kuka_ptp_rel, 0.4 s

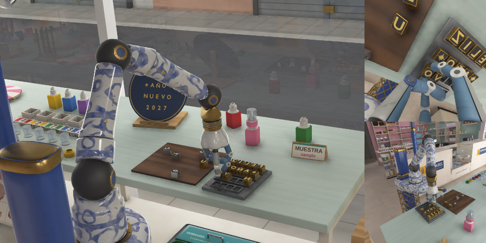R joints -14 35 -47 107 33 50 47, 478 -171 41, 3 -2 -100, -11 -99 2, 35, tips 0 28 103, 19 11 147, -24 13 147. Torso joints 528. Base. Camera -1085 -830 938, 83 41 -39, 41 -91 -9

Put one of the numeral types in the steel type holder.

PTP_REL {A1 -0.21, A2 -0.30, A3 -0.27, A4 -0.14, A5 -0.32, A6 0.38, A7 0.25}
GRIP(35.1)
